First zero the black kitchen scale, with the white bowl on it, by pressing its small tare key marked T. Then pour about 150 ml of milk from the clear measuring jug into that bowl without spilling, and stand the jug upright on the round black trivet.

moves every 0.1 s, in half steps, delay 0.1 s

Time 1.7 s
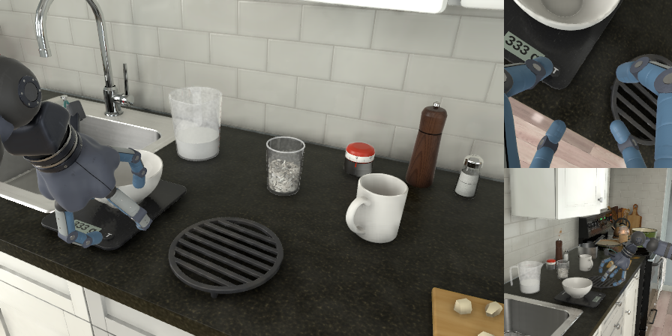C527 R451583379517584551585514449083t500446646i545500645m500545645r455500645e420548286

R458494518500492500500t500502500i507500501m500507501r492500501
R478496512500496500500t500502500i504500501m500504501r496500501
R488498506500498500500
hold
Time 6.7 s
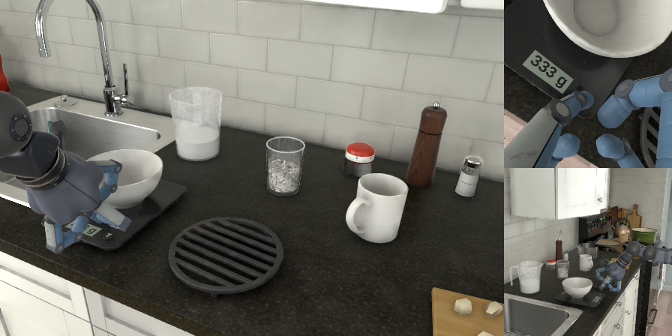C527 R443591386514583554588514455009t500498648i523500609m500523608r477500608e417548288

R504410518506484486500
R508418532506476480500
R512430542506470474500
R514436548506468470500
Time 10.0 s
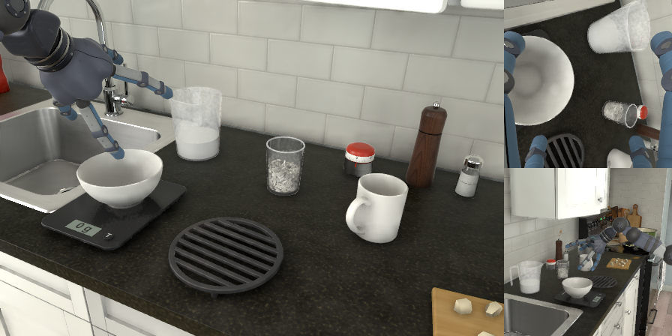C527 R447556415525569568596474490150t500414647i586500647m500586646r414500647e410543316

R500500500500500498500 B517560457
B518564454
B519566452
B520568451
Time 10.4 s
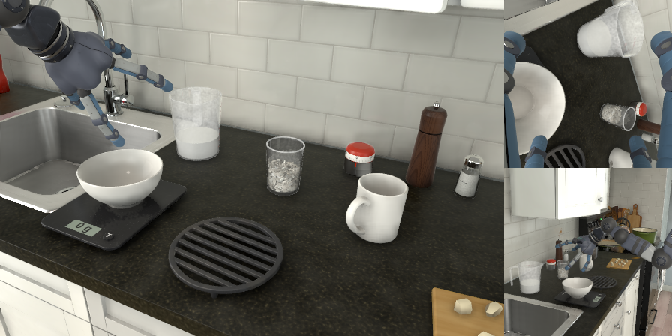C527 R445556427534568565594474478150t500414647i586500647m500586646r414500647e396543334

B520569451
B520569451
R502500500 B519568451
B519566452
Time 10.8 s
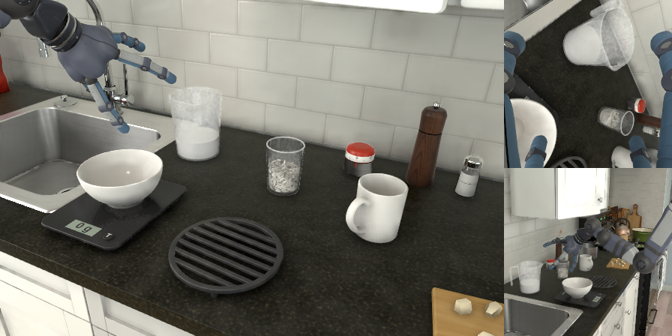C527 R446556442543568559590474465150t500414647i586500647m500586646r414500647e383543356

B518564455
B517560458
B515555461
B514550464
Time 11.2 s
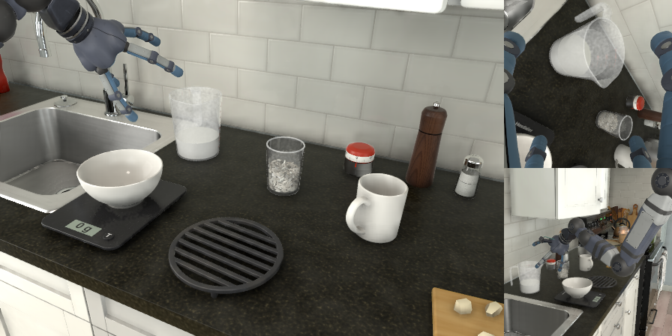C527 R449556456551568552584474453150t500414647i586500647m500586646r414500647e375543379

B512544468
B510538473
B508531478
B506523483
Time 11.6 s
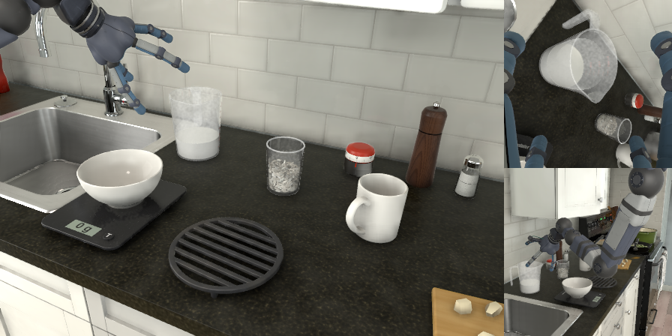C527 R452556464556568547579474445150t500414647i586500647m500586646r414500647e371543396

B504515489
B502507495
hold
hold
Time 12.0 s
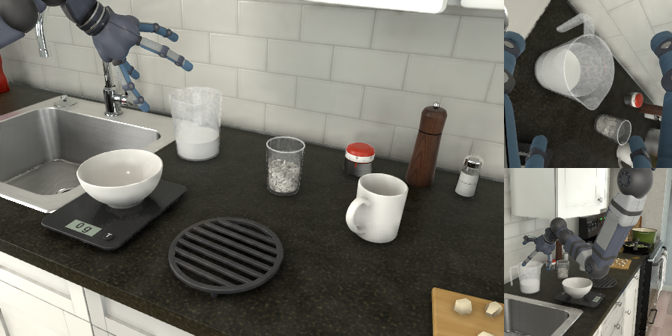C527 R453556468557568545577474442150t500414647i586500647m500586646r414500647e370543402

hold
hold
R508510506500504504500
R518524516498508508500
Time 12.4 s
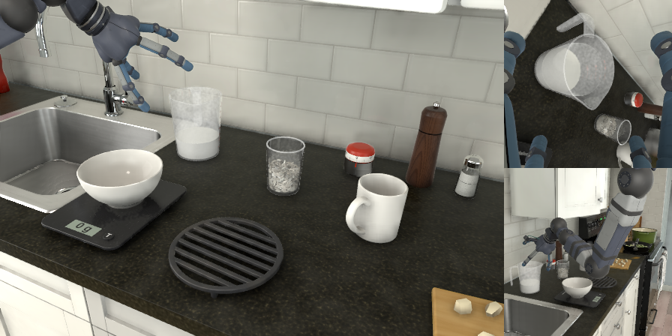C527 R453556468557568545577474442150t500414647i586500647m500586646r414500647e370543402

R530536528494512512500
R536546532492516514500
R540552534486518512500
R538554532480518510500
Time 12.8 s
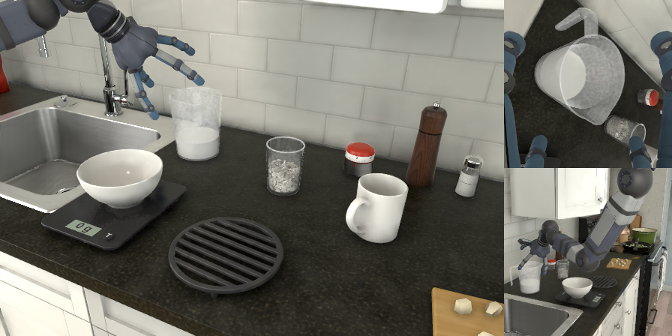C527 R460565473555575536573478435150t500414647i586500647m500586646r414500647e374538410

R532548528476516506500
R526546520476512502500
R520542514482506502500
R518540508488502502500
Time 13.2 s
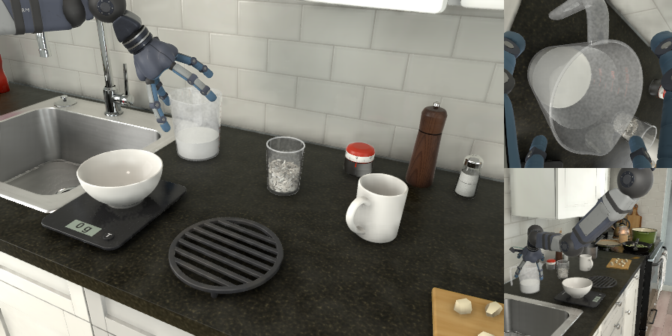C527 R466576478555582518567470433150t500414647i586500647m500586646r414500647e382525425

R514536504494500504500
R510530504498500506500
R506518502
hold
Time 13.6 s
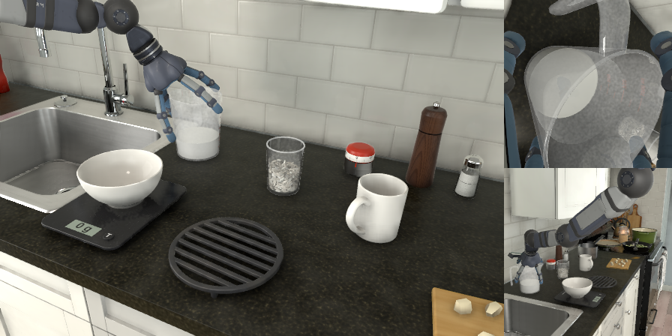C527 R469583479552584514568469433150t500414647i586500647m500586646r414500647e387518429

hold
hold
Rt500504500i497500500m500499501r503500500
Rt500505500i495500500r505500500
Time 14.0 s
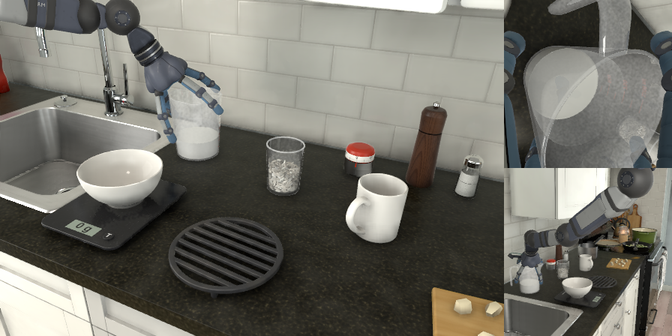C527 R469583479552584514568469434150t500415647i586500647m500587646r414500647e387517430

Rt500505500
Rt500504500i496500500m500499500r504500500
Rt500503500i501500500r504500500
Rt500502500r504500500
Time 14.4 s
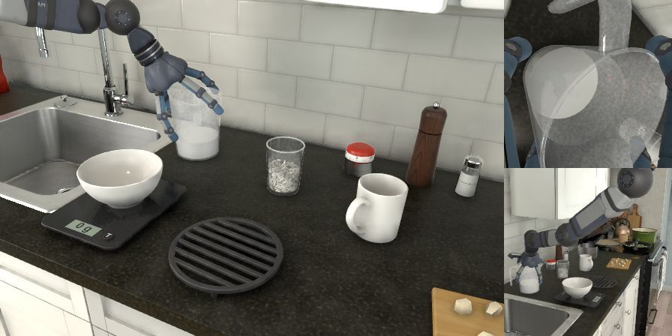C527 R469583479552584514568469434149t500421647i581500647m500586647r420500647e387517430

Rt500502500r504500500
Rt500502500r504500499
Rt500502500r504500499
Rr504500500
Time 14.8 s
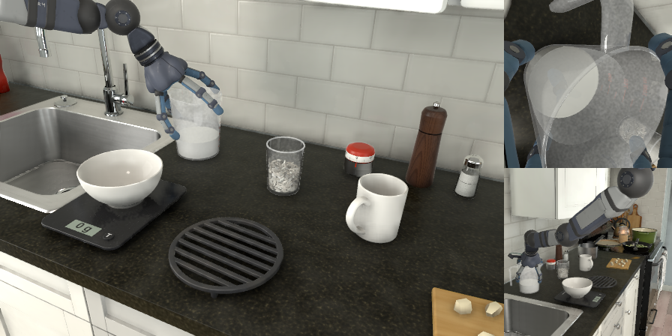C527 R469583479552584514568469434146t500424647i584500646m500586646r426500647e387517429

Rt500501500r505500500
Rt500501500r505500500
Rt500501500r505500500
Rt500501500r505500500
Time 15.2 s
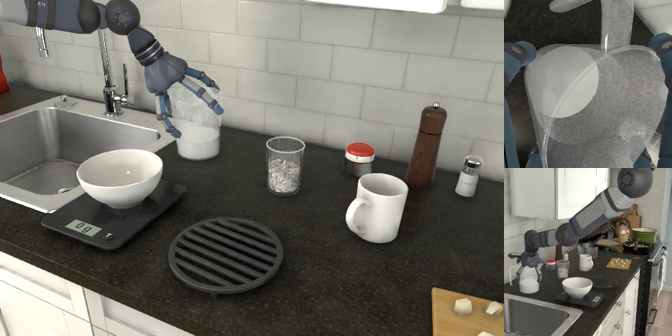C527 R469583479552584514568469434144t500426647i584500646m500586646r432500646e387517430

Rt500501500r505500500
Rr505500500
Rt500501499r501500500
hold
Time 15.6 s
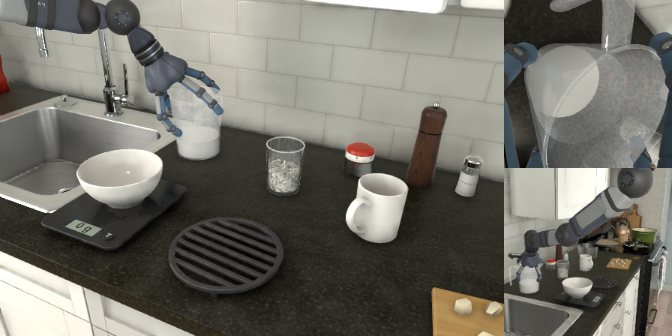C527 R469583479552584514568469434143t500427647i584500646m500586646r436500646e387517430

Rt500501500
Rt500502500
hold
Rt500501500
hold
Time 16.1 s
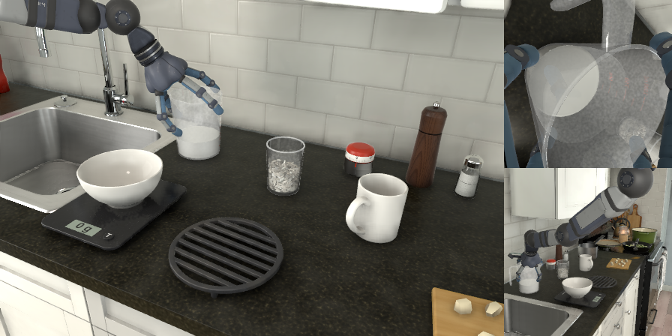C527 R469583479552584514568469434141t500429646i585500646m500586646r435500646e387517430

hold
Rt500501500
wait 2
Rt500499500
Rt500502501i488500503m500489503r510500500
Rt500512502i474500506m500475506r524500499
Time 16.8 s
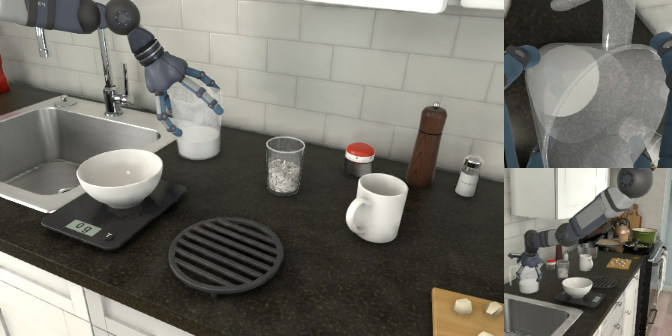C527 R469583479552584514568469434140t500430646i585500646m500586646r436500646e387517429

Rt500522501i459500505m500461506r536500495
Rt500522500i456501504m500461504r539501494
Rm500466503r539501493
Rt500522499i459503504m501469503
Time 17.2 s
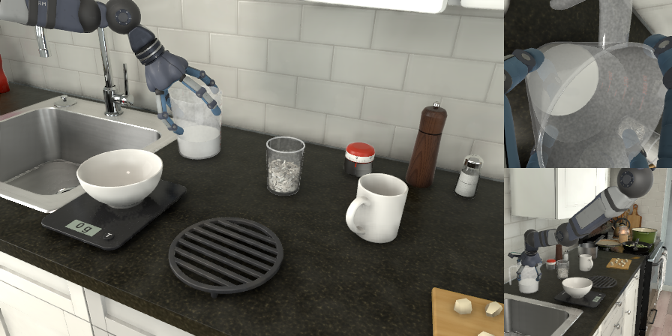C527 R470582479552584514568469433123t500434648i580497647m499573649r439499647e387517430

R496502498m502471503
R496494498m502472503
R498484498
R502470502
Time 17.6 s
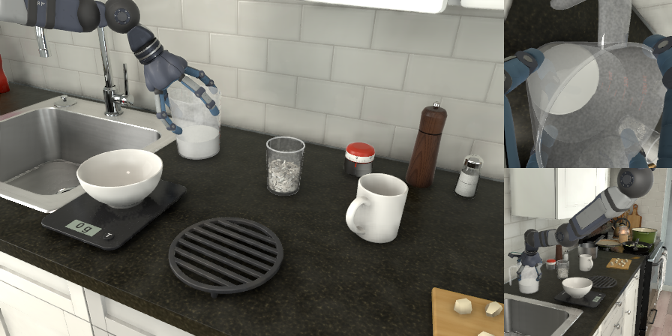C527 R469582479551585514568469434121t500434648i579497647m498571649r439498647e387517429

R504464504
R502468502
R500480500m504473503r540501493
R500488502
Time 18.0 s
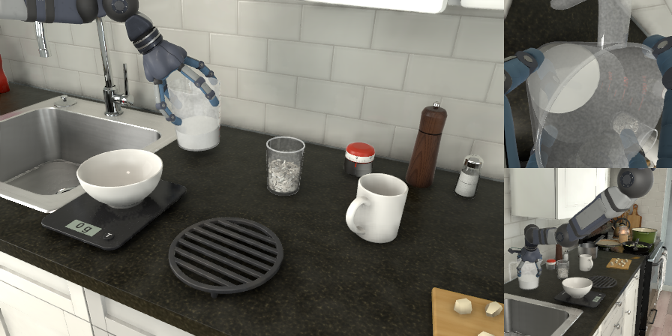C527 R469576479552584514568469434121t500434648i579497647m498571649r439498647e387517430

hold
hold
Ri460502503m505473503r540500493
hold
